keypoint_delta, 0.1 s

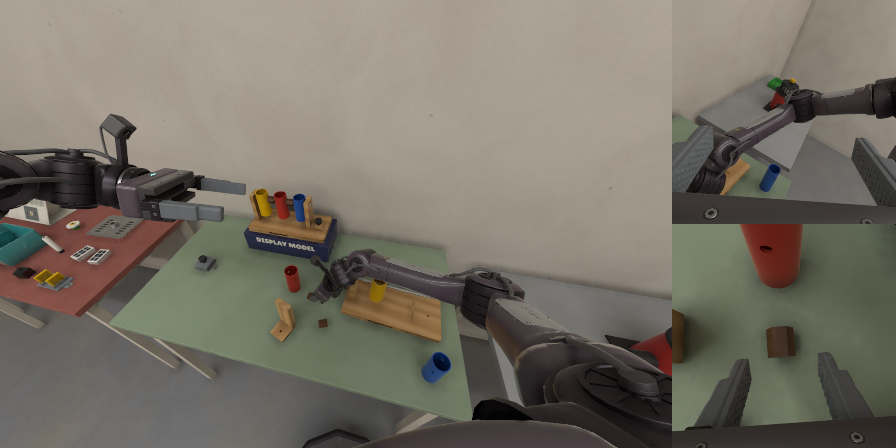R -61 726 431, -40 88 25, 52 -1 85, 53. L -174 219 296, 98 19 5, 10 -30 -95, 110. Base. Camera 798, 0 68 74, 100 0 0

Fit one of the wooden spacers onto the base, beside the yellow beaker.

R494513504505499506495501488 L500500500 B500500500
